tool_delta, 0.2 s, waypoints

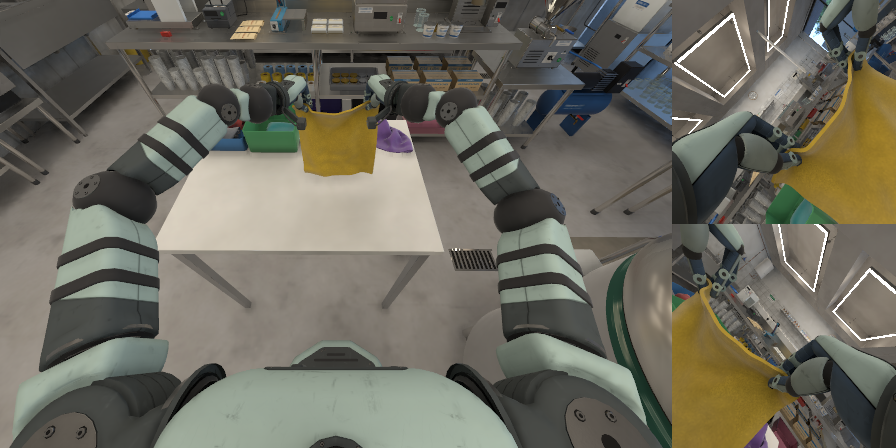R 85 325 612, -23 81 54, -31 -58 75, 0, tips 11 31 105, 14 43 106, 2 40 106, -10 38 103. L -80 327 610, 23 82 53, -32 58 -75, 0, tips 12 -29 106, 21 -41 105, 3 -42 106, -11 -39 103. Base. Head 0 56. Camera 1412, 0 83 56, 100 0 0

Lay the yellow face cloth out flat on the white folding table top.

R493509519499499500500t504521492i502486494m502494497r500501500 L492491518502500500500t502477491i494513495m501507496r500500500 B500500500
